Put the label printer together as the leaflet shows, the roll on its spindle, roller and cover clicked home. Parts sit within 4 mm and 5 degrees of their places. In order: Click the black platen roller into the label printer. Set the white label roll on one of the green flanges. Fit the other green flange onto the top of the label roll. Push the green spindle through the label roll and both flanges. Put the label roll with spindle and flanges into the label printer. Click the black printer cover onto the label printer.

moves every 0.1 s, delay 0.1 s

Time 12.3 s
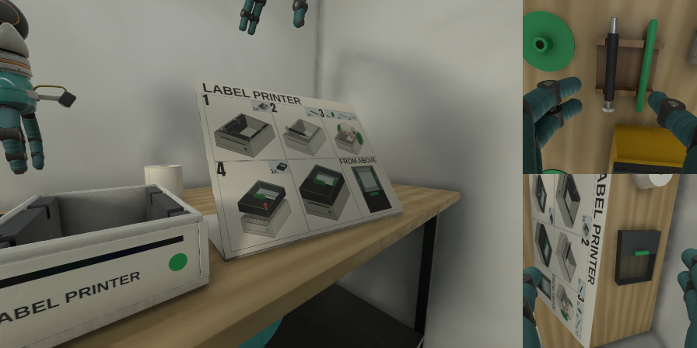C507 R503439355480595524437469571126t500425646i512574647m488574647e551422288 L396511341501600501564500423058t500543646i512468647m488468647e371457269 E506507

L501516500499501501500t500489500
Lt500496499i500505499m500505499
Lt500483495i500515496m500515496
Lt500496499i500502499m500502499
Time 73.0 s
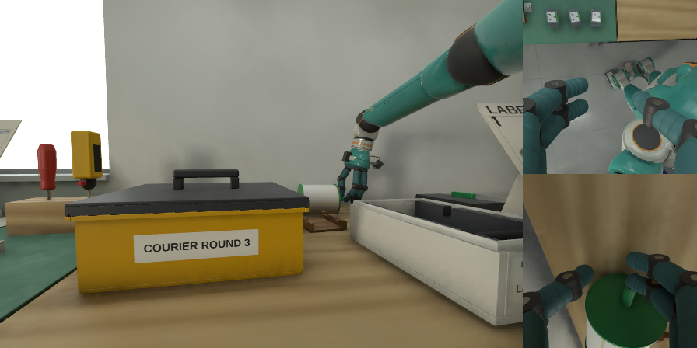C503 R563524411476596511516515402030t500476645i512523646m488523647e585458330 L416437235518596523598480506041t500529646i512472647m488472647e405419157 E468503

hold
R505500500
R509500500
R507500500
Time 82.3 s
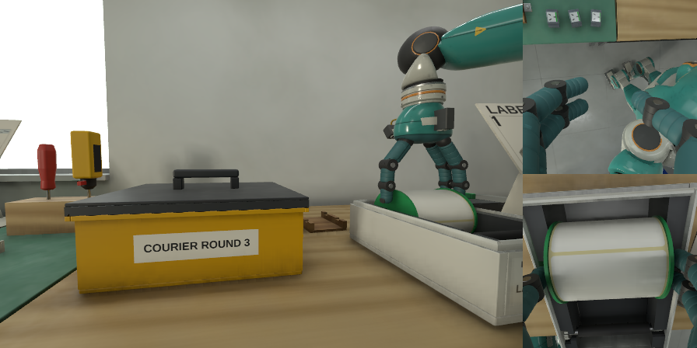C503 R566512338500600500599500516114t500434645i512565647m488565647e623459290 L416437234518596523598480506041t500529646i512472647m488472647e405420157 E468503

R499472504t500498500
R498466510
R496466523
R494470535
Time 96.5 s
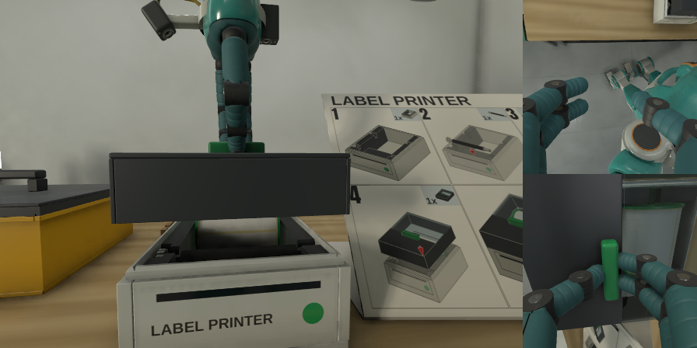C503 R492494305501600510485491598007t500488644i512513646m488512647e562428326 L416437234518596523598480506041t500529646i512472647m488472647e405420157 E468503

R500519500
R500517500
R500514499t500534477i500468481
R500508499
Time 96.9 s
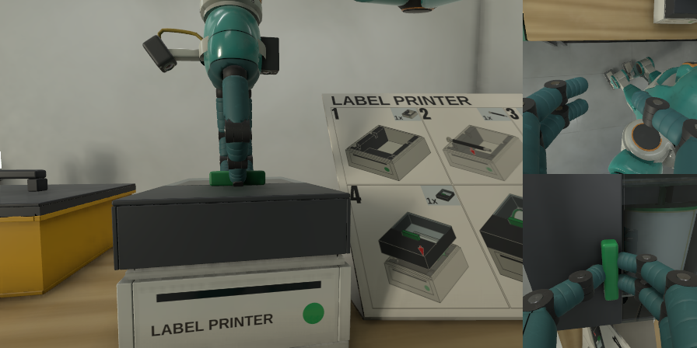C503 R492502305501600509485491598007t500488644i512513646m488512647e560431328 L416437234518596523598480506041t500529646i512472647m488472647e406420157 E468503

hold
hold
R499505500
R499509500e497500501
R499513501e496502502
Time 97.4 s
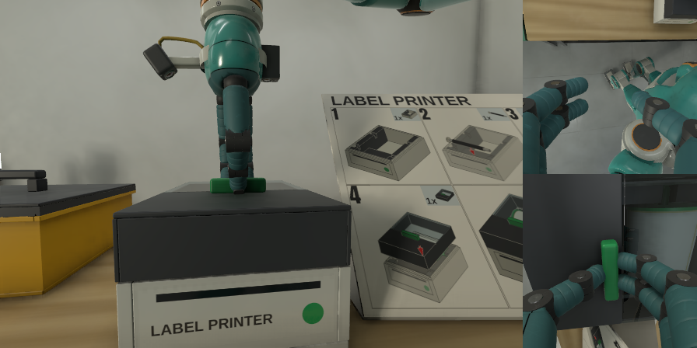C503 R492503305501600510485491598007t500489644i512513646m488512647e560432329 L416437234518596523598480506041t500529646i512472647m488472647e405420157 E468503

R499517501t500535475i500470483e495505503
R498517501
hold
hold
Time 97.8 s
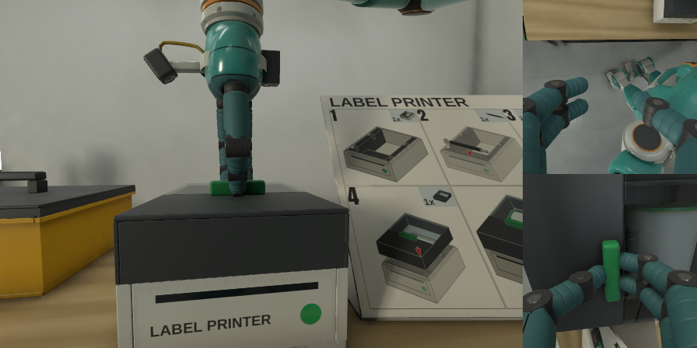C503 R492504305500599510485490598006t500490642i512513646m488513646e559432329 L416437234518596523598480506041t500529646i512472647m488472647e405420157 E468503

hold
R498511501
R498506501
R498501501
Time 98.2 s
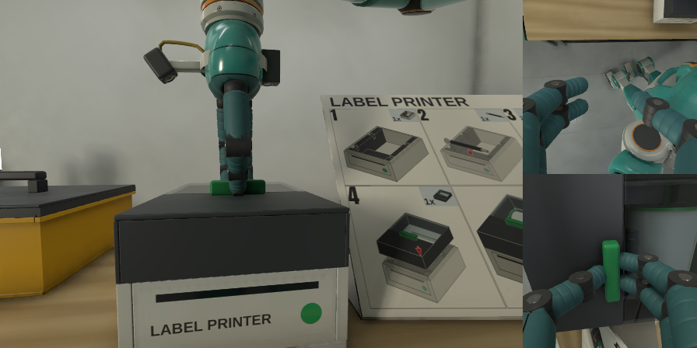C503 R492504305500599510485490598006t500490642i512513646m488513646e559431329 L416437234518596523598480506041t500529646i512472647m488472647e405420157 E468503

R498497501
R498496501
hold
hold
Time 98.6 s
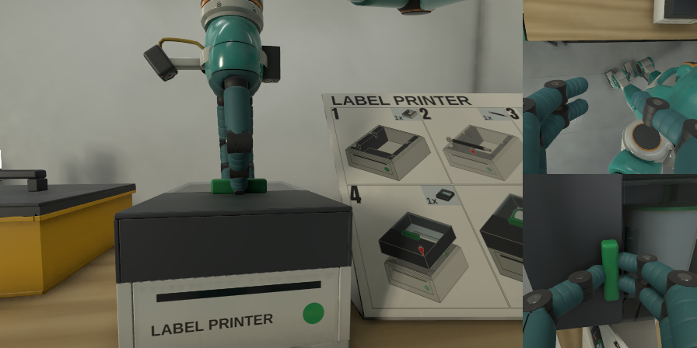C503 R493504305501600510485491598007t500489643i512513646m488512646e560431328 L416437234518596523598480506041t500529646i512472647m488472647e405420157 E468503

hold
hold
R498498500t500525486i500480491m500478490
R498499500t500506497i500495498m500494498
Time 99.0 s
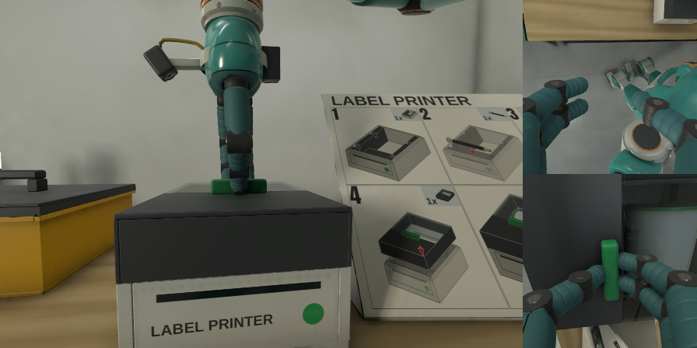C503 R493504305501600510485491598007t500488643i512513646m488512646e560431328 L416437234518596523598480506041t500529646i512472647m488472647e405420157 E468503

Rt500499500i500501500m500501500
Rt500498500i500502500m500502500
Rt500497500i500503500m500503500
R499498500t500495500i500505500m500506500
R500491500t500489501i500508500m500509500
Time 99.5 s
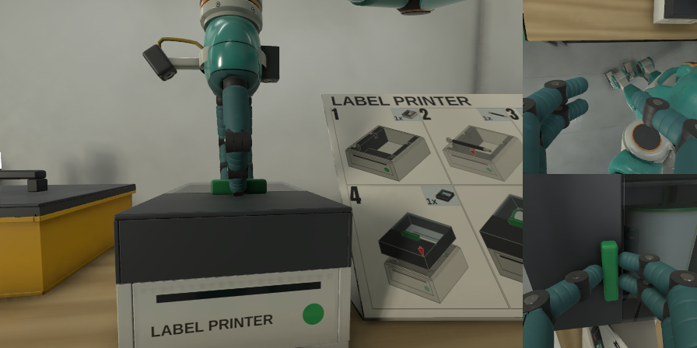C503 R492503305501600510485491598013t500485644i512515646m488515647e560431328 L416437234518596523598480506041t500529646i512472647m488472647e405420157 E468503

R500481500t500492501
R501469499e506488492
R504461495t500498501e508489492
R511462486e510493494
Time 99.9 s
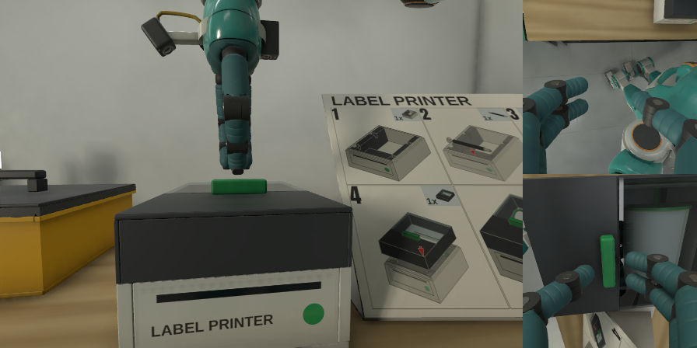C503 R492495305501600510485490598029t500476645i512523646m488523647e561428326 L416437234518596523598480506041t500529646i512472647m488472647e405420157 E468503

R517469479i500501500e510496495
R517478479e507499497
R512486484
R506493492
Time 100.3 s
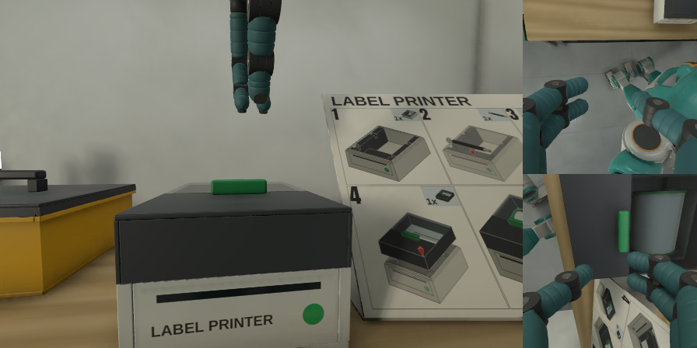C503 R498481298500600510485490598031t500475646i512524646m488524647e566426324 L416437234518596523598480506041t500529646i512472647m488472647e405420157 E468503

hold
hold
hold
hold
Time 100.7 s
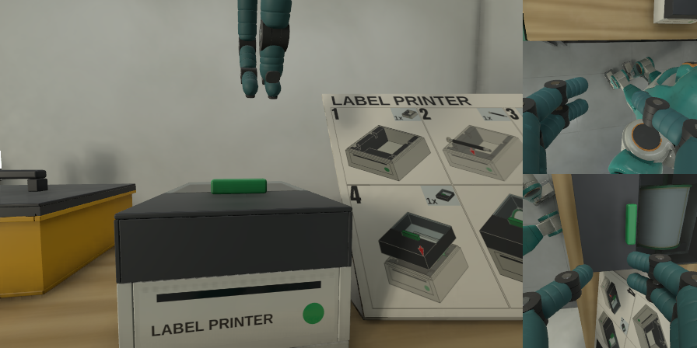C503 R500480295501600510485490598031t500475646i512524646m488524647e566426324 L416437234518596523598480506041t500529646i512472647m488472647e406420157 E468503

hold
hold
hold
hold
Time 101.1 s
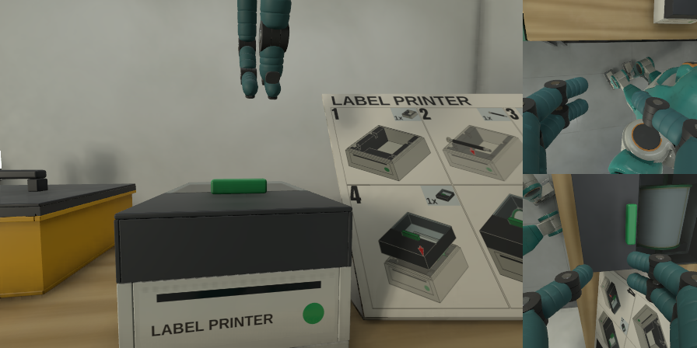C503 R500480295501600510485491598031t500475646i512524646m488524647e566426324 L416437234518596523598480506041t500529646i512472647m488472647e406420157 E468503

hold
hold
hold
hold
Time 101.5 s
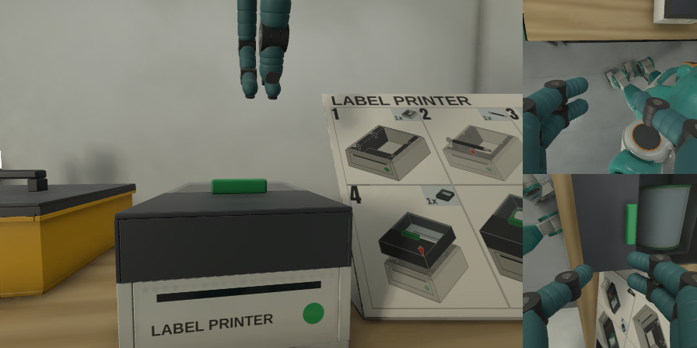C503 R500480295501600510485491598031t500475646i512524646m488524647e566426324 L416437234518596523598480506041t500529646i512472647m488472647e406420157 E468503

done
